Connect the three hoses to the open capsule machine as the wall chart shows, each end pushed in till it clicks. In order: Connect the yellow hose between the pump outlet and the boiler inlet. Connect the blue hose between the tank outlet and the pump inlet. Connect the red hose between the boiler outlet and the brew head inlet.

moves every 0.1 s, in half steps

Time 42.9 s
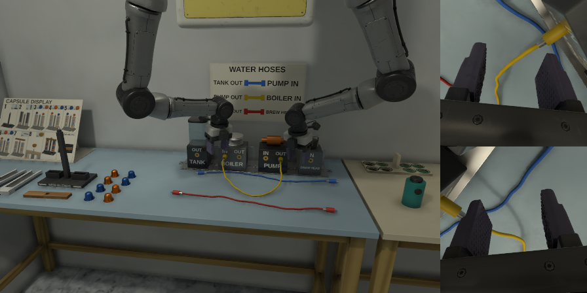C520 R575616531513598513568500427054e627534480 L495611544490598516584500555054e434548492

R529506490500534500500 L490504498500460500500e512506488
R528506493499534498500 L490506498500460500500
R530508492499534498500 L490510498501462502500
R530508492502534499500 L489512501501462502500
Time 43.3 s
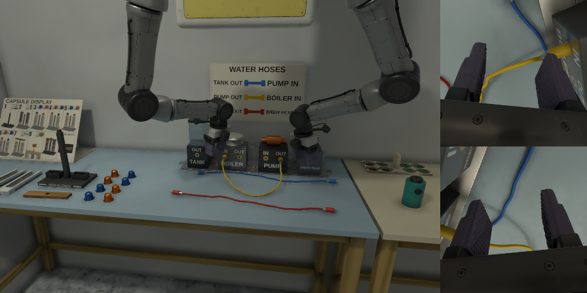C520 R581617529516598508548500412054e627534476 L493612544486598512564500576054e437549489

R530510494502534499500 L490512503500462500500
R531510496500536500500e505500491 L489514501500460500500
R530510497500534500500 L489518501500460500500
R530510498500534500500 L491520504500462500500
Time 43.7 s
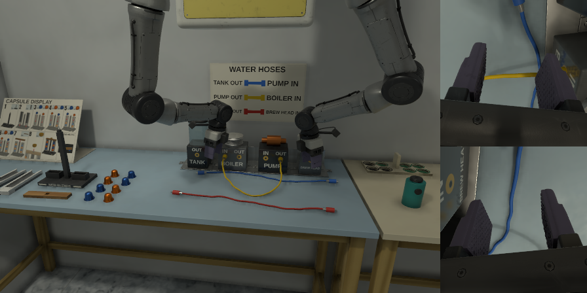C520 R587619528518598505524500403054e628534474 L491616544483598508540500592054e442551486

R530514497500534500500 L493522504500462500500
R530516497500534500500 L491524504500462500500e522504500
R529514499500534500500 L492524506500462500500e521502503
R530514501499532498500 L491524509501462502500
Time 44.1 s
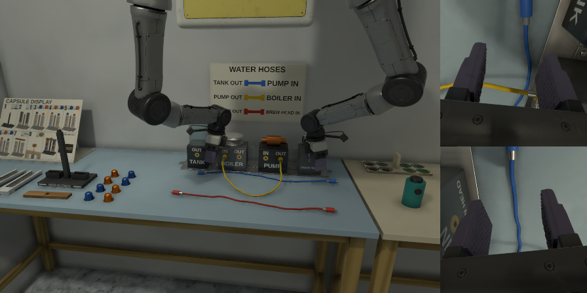C520 R594622527519598500499500400054e628535471 L489621545481598502513500599054e446551485

R522512500499526498500 L496522504500470500500
R517508498500520500500 L496516502500478500500
R509504500500512500500 L496510502500488500500
hold
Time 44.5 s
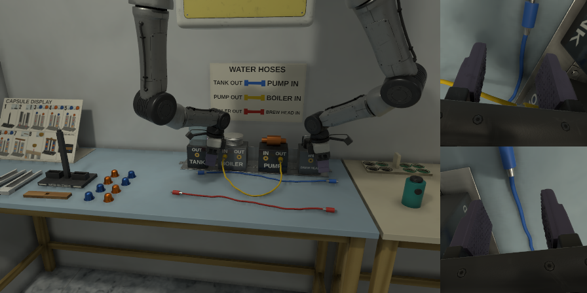C520 R597624527519598497484500401054e627536471 L488624546481598499496500600054e450552485

hold
hold
hold
R503504501502500499472 L498502501500504500490
R506508499 L494506501500512500500
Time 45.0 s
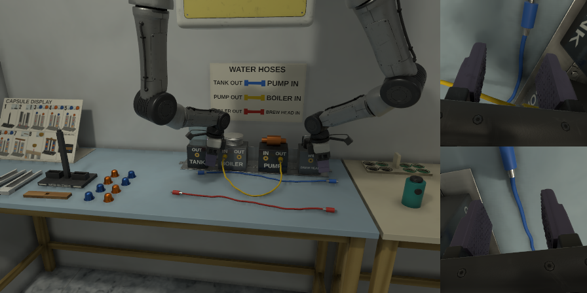C520 R598624527519598497484500401054e627536471 L488624546481598499497500600054e450552485

R512514496500498500500 L488514504500522500500
R514520497 L485520505500528500500
R519526497500496500500 L483524506500534500500
R521528496 L480526505500536500500
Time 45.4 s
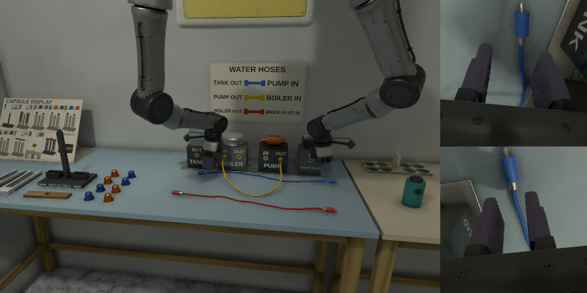C520 R600628527519598497485500401026e626536471 L485628547481598503516500599044e447551487

R520530495501498502500 L480528505500530500500
R516532496501498502500 L485532505500524500500
R511532499e489506510 L490532503500514500500
R504530500e488506512 L496530500500506500500
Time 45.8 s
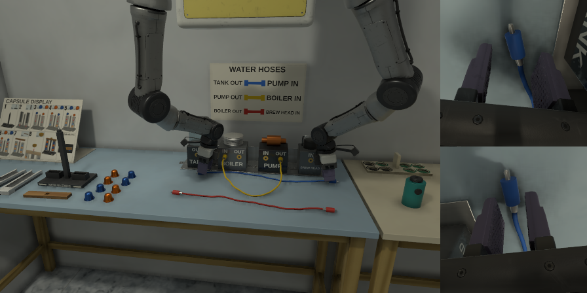C520 R604635526519598498487500401026e624537471 L482635548482598506533500594044e445551489

R500522500 L500522500
R500514500 L501514502
hold
hold
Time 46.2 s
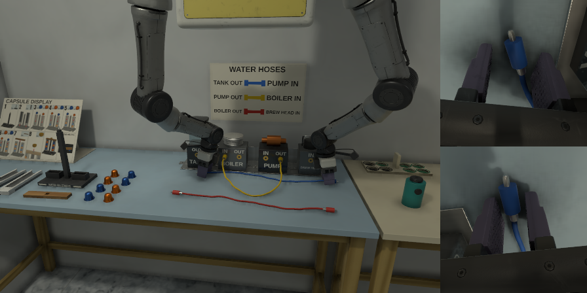C520 R604638526518598498487500401026e623538473 L482638548482598506534500594043e446551490

R500502500502500499474 L500502500500500500460
L500502500500500500460
L500502500500500500460
hold
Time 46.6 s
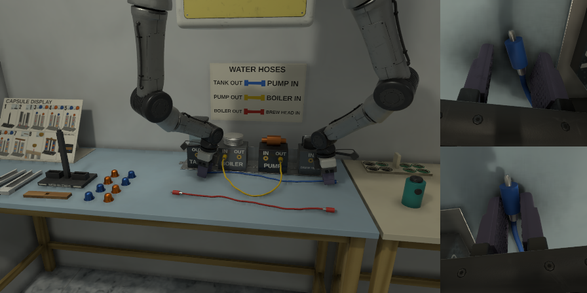C520 R604638526519598498487500401015e623538472 L482638548482598506534500594036e446551490

L500502500500500500460
hold
hold
hold
